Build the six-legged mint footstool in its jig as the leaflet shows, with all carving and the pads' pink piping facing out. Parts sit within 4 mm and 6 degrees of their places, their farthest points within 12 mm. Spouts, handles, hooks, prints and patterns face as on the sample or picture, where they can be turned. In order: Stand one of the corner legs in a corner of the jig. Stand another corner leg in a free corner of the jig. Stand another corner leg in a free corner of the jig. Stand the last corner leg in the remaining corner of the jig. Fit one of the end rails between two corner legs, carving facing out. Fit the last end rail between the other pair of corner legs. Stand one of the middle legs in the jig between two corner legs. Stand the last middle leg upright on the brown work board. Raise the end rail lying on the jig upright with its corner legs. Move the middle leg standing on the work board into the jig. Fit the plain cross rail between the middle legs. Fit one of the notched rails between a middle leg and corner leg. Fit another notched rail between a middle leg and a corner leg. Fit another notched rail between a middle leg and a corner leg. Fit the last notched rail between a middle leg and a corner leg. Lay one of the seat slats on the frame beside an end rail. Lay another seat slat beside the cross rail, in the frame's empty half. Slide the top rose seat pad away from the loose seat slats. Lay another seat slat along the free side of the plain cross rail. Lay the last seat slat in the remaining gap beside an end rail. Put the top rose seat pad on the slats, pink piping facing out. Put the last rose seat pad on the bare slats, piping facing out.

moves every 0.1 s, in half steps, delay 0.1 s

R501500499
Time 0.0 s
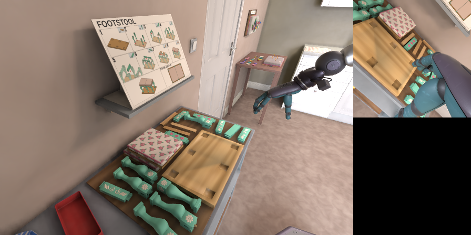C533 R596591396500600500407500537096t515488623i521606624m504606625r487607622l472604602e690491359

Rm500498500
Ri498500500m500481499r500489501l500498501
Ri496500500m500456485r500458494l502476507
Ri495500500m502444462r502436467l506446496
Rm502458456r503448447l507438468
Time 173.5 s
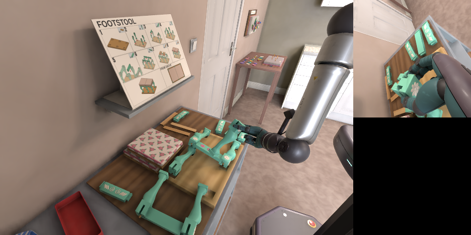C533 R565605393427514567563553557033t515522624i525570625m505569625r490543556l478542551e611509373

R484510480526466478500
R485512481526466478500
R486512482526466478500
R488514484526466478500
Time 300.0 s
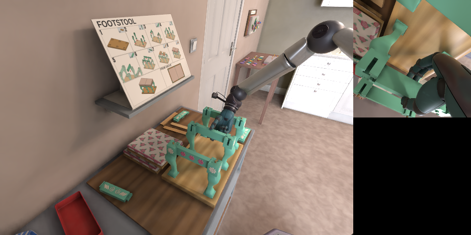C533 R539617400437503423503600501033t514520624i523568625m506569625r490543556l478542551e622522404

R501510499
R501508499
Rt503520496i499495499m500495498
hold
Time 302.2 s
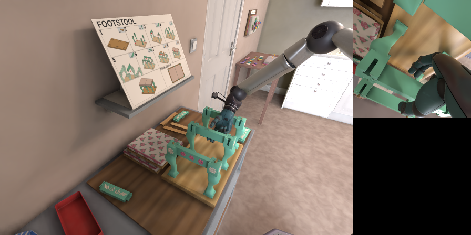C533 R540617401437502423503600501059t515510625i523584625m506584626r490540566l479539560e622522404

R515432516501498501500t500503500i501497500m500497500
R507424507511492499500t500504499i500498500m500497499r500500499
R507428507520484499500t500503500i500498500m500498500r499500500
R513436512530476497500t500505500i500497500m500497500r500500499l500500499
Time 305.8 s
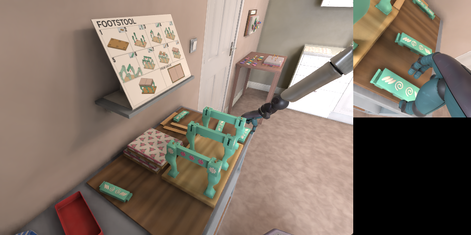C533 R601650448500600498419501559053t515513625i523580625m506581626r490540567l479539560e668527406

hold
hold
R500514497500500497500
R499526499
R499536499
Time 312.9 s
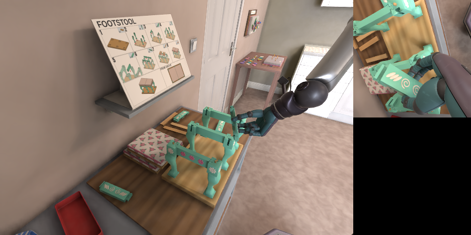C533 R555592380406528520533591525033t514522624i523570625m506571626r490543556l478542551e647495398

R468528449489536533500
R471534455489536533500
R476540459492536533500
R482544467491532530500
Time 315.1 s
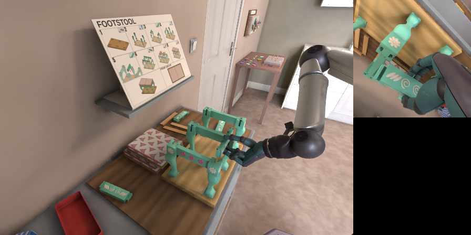C533 R546605369416501554504600505033t514522624i523570625m506571626r490543556l478542551e624541406

R503514500
R506514500t502517496m499490497
hold
R503504500
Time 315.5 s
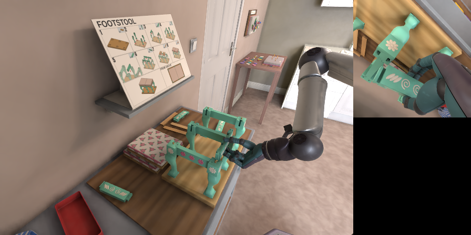C533 R546608369416500555503600505033t512522624i523570625m507571626r490543556l478542551e625543406

hold
hold
Rt503517496i499491498
hold
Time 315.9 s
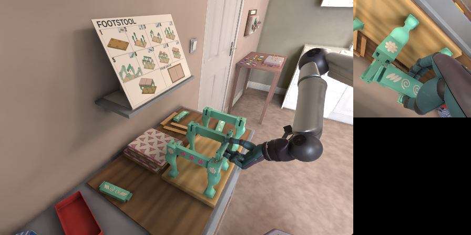C533 R547608369416500555503600504033t513522624i523570625m507571626r490543556l478542551e625543406

R501498499499500501500
R501498499497500500500
R501498499496500502500
R501498499496500502500
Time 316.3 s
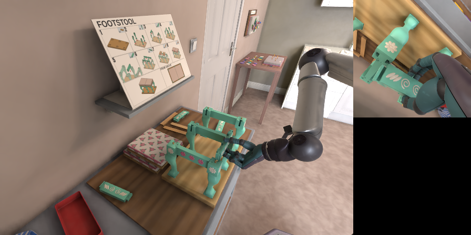C533 R546608369416501555503600504033t514522624i523570625m507571626r490543556l478542551e625543406

hold
R503498497496500502500
hold
R504498498497500503500
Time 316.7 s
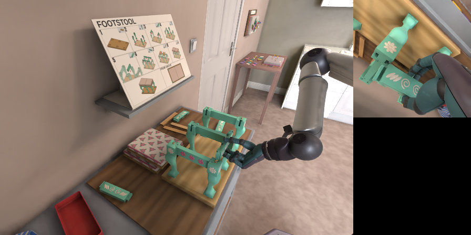C533 R546608369416501555503600502033t514522624i523570625m507571626r490543556l478542551e626543407

hold
R501500499
hold
hold
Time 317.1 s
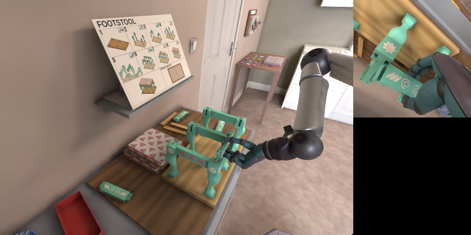C533 R547608369416501555501600500033t514522624i523570625m507571626r490543556l478542551e627543407

hold
R503498500
R501498499501498499500
R498498496504498498500
R498500493501498499500
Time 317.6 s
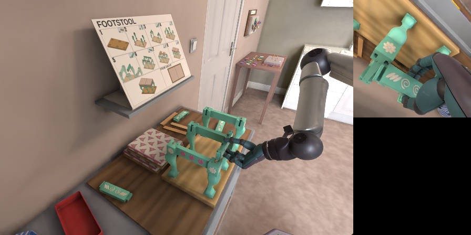C533 R547608369416501554502600501033t514522624i523570625m507571626r490543556l478542551e627543407

R500502494499500501500
R500504497493500505500
R501506499492500506500
R503504500493500505500
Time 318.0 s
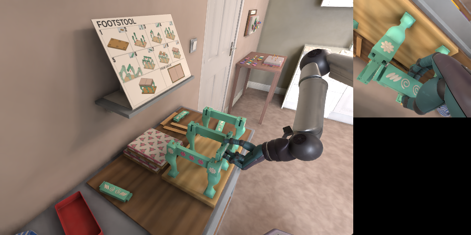C533 R546609368416501554501600499033t514522624i523570625m507571626r490543556l478542551e627544407

R504504501
R504504504
R503508503
R503510500
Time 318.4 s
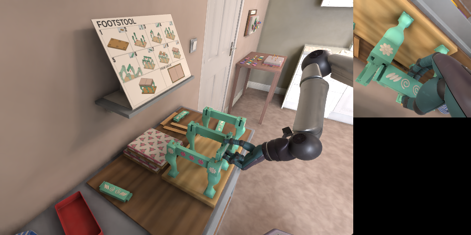C533 R546610369416501554499600497033t514522624i523570625m507571626r490543556l478542551e629545407

R503512500
R501510499
hold
hold
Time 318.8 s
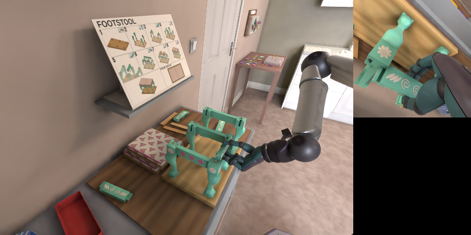C533 R546612369416501554499600497033t514522624i523569625m507570625r490543556l478542551e629546407

R503500500
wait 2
R504504498499500501500t503518496
R503506497
R504510498
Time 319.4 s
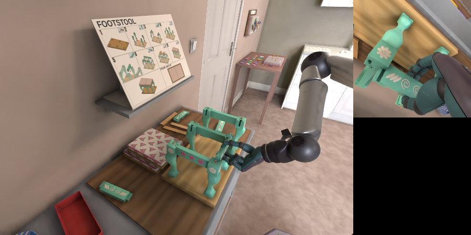C533 R546612369416501554499600497033t514522624i523569625m507570625r490543556l478542551e629546407

R503510500
R503510500
R503510500
R501510499
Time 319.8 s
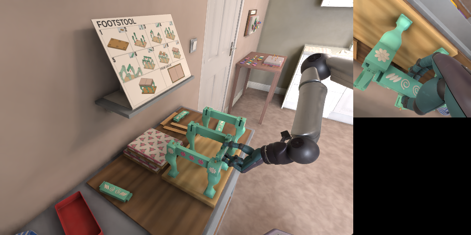C533 R547614369416501554499600496033t514521624i523569625m507570625r490543556l478542551e629547407

R501510499499500501500
hold
hold
hold
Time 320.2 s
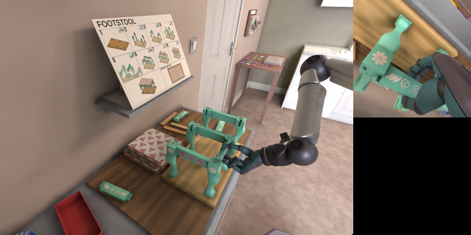C533 R546616369416501554498600496033t514521624i523569625m507570625r490543556l478542551e629549407

R503500500
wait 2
R504504498
R504508498500498500500
R501510499
R501512499
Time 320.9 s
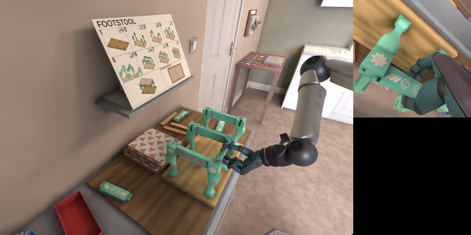C533 R547616369416501554498600496033t514521624i523569625m507570625r490543556l478542551e629549407

R501512499
R503510497
hold
R503506497t504519496i500493498m499493498
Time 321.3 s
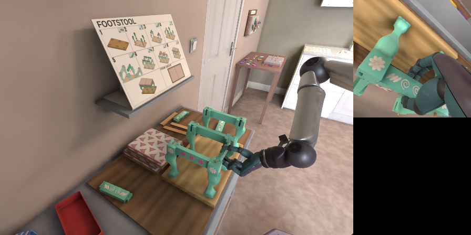C533 R547618369415501553498600496033t514521624i523569625m507569625r490543556l478542551e629550407

hold
hold
hold
R503498500t501511498i499498499m500497499
R503492500500500500500t500501500i499500500m501500500
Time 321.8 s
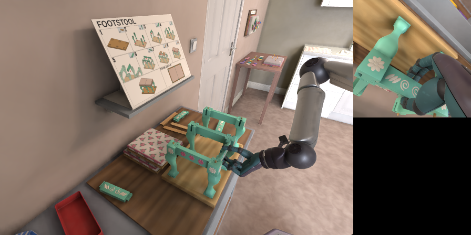C533 R546619369415500553498600496034t515519625i524567625m506568625r490543556l478542551e629551406

Rt500498500i500502500m500502500
Rt500496500i500504500m500504500
Rt500490500i501511501m499512500r500499502l500499501
Ri500514501m500514500r500497503l501498504
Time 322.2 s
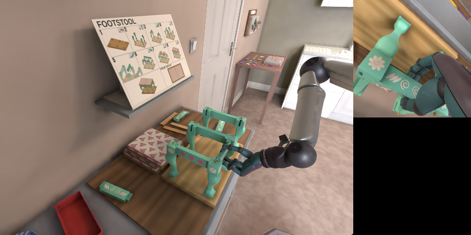C533 R547618369415501553498600496038t514517625i524570625m506571625r490543556l478542551e629550407

Rt501494500i500510501m500510500r500498506l500499503
Rt501499500r500499504l501498505
Rr500500503l500500503
Rr500500502l500500503
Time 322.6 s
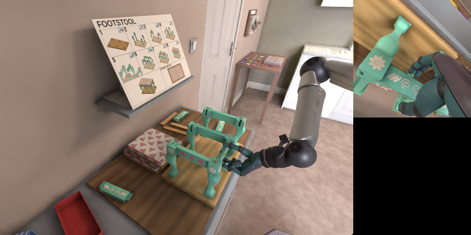C533 R547618369415500553498600496059t515509625i524583626m506584625r490540560l478541554e629550407

Rr500500502l500500502
Rr500500502
Rr500500502
Rr500500502l501500501
Rr500500502
hold
R514498491l500499501e499496501
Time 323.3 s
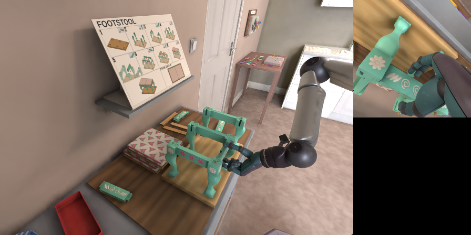C533 R547618369415500553498600496059t515510625i524583626m506584625r490540566l479540559e629550407

R534498477
R550498469503494497500t500501500m500499500
R553498472508488494500t500507499i500497499m500496499r500500499l500500499
R549496482514478488500t500502500i500499500m500499500r500501500l501500500
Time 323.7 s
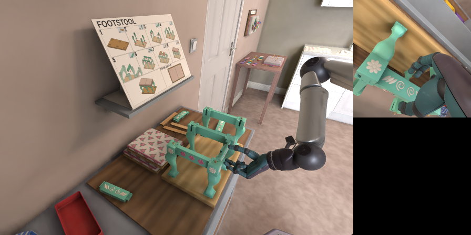C533 R552618365414501551499600497058t515510625i524583626m506583625r490540566l478539560e629550407

R548492492516472482500t500508499i500495499m500495499r500500498l501500499
R550488502516468477500t500499500i500499500m500500501r500500501l501500500
R553484513516468474500i500500499
R555482523517468472500i500502500m500501500r500500501l500500501
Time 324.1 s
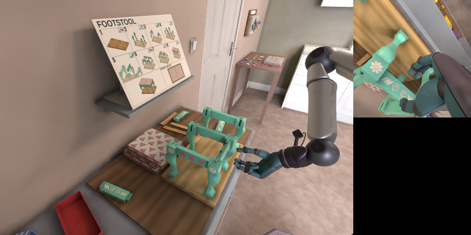C533 R559617364408505539507600506048t515516624i524579625m506580625r490540565l479539559e632542408

R557480530519470471500
R557478539521470471500
R556476546521472471500
R553476551524474471500
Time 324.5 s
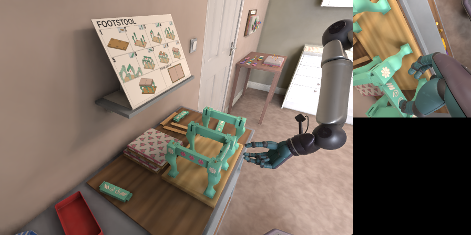C533 R568614368404517523522596519053t515513624i524581625m506581625r490540566l479539560e637521407

R551476554526474472500
R549476559527474473500
R547476562529474475500
R544478565530476476500
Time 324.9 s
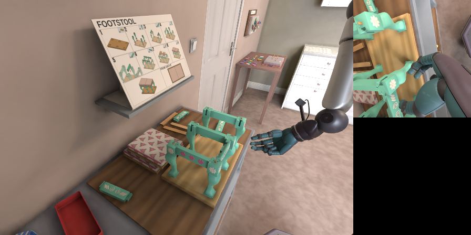C533 R577610378406532510533586540053t515513624i524581625m506581625r490540566l479539560e642500400

R541480568532476477500
R537480569533476479500
R534482569533474482500
R531484569533474482500
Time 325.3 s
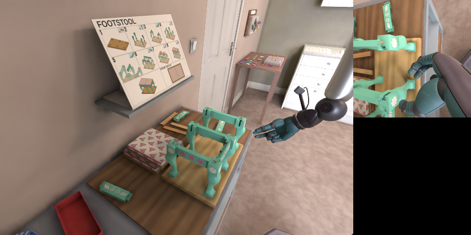C533 R584608390410542503536572560053t515513624i524581625m506581625r490540566l479539560e644487393

R530488571535474483500
R526490570533472484500
R523492570533472484500
R520492570532470486500
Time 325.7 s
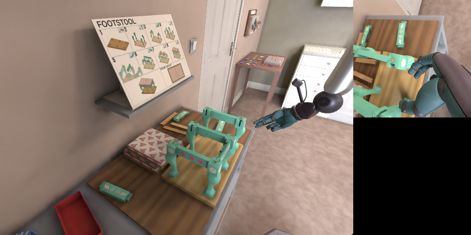C533 R588606400413550499532557576053t515513624i524581625m506581625r490540566l479539560e647482389

R517494570533470487500
R514498567532470489500e507506504
R511500565531470487500e506510508
R508502556528472490500e508512510
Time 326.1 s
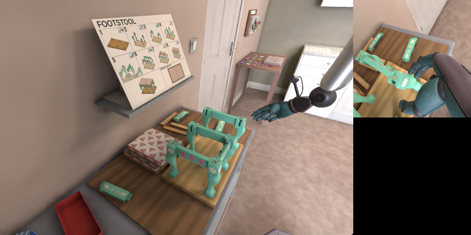C533 R591606414419558494519537591053t515513624i524581625m506581625r490540566l479539560e649482389

R506502549524476492500e509512511
R504502534517484494500e506510508
Re502506504
R500500506504496498500
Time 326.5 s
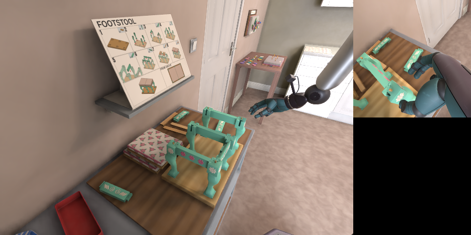C533 R592606422423563491508524597053t515513624i524581625m506581625r490540566l479539560e650484390

hold
R501498499
hold
R501498499
R502502513507492498500
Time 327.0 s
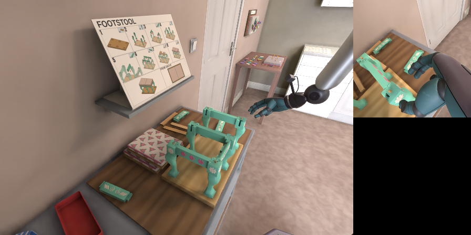C533 R592606422423563490507523597053t515513624i524581625m506581625r490540566l479539560e651485390

R501504528515484495500
R501508544521476492500
R500510554525470490500
R497514560528466487500
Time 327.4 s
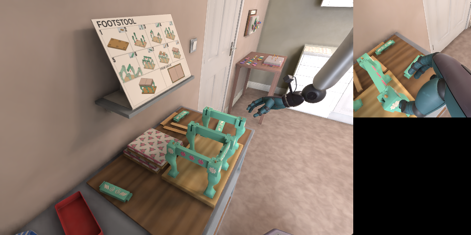C533 R592607427426566489498515599053t515513624i524581625m506581625r490540566l479539560e651486392

R493516561529462486500
R490518558528462485500
R487520559526462486500
R484524556526462486500
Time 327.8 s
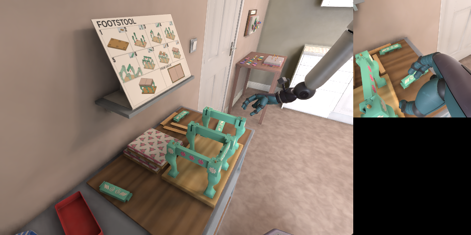C533 R591611438434574484476499597053t515513624i524581625m506581625r490540566l479539560e652492395

R483526555525462485500
R480528552526462483500
R478530551525462482500
R475534548523462481500
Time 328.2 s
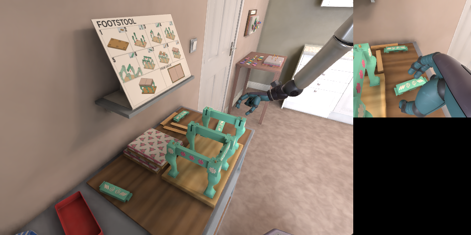C533 R589615446444581482457490590053t515513624i524581625m506581625r490540566l479539560e649498399

R472536545525462479500
R471540544523464478500
R468542541523464478500
R465546538523464475500
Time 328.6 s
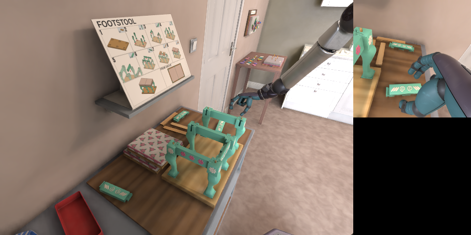C533 R584623455460590483434484574053t515513624i524581625m506581625r490540566l479539560e642506403

R463550537523466475500
R460556534523466472500
R458564532521468471500
R456572527521470468500
